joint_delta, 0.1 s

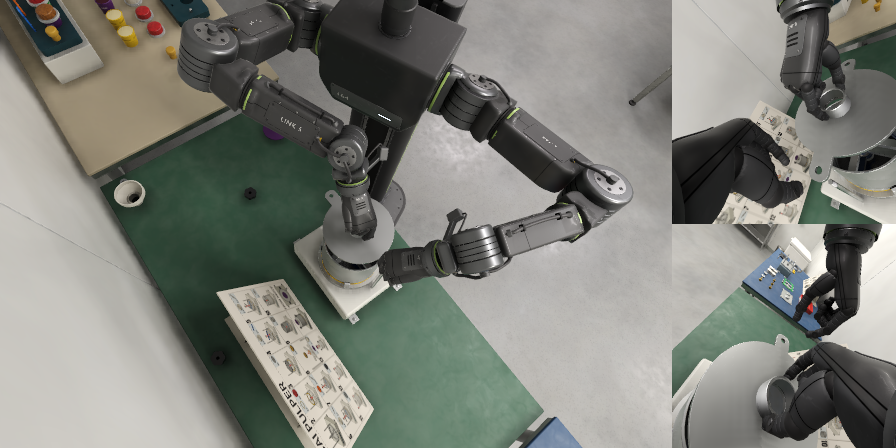R joints 114 9 -101 110 79 -54 59, 403 139 1076, -1 -2 -100, 63 78 -2, 25, tips 11 13 105, 12 64 105, 6 38 53, -9 35 47, -18 35 43. L joints 113 73 -100 114 113 -63 -21, 459 241 1102, 0 0 -100, -50 87 0, 12, tips 13 -22 105, 13 -57 105, 5 -37 62, -9 -34 55, -18 -32 50. Torso joints 734. Base. Camera 711 188 1844, -35 -12 -93, -49 87 7

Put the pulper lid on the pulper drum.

R484489487500465509524485t503531491i504470490m500500500r500500500l500500500 L500500500502499501502499t500500500i500500500m500500500r500500500l500500499 B500500500
